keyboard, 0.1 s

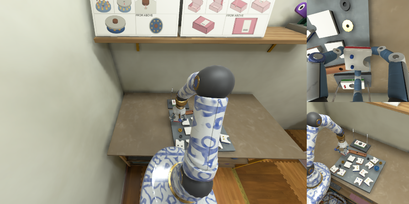R 185 680 430, 5 100 0, -80 4 59, 64, tips 0 -42 147, 35 21 146, -33 19 146. Base. Camera 776, 0 75 66, 100 0 0

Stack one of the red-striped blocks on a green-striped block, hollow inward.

> d5 r16 w16 x15
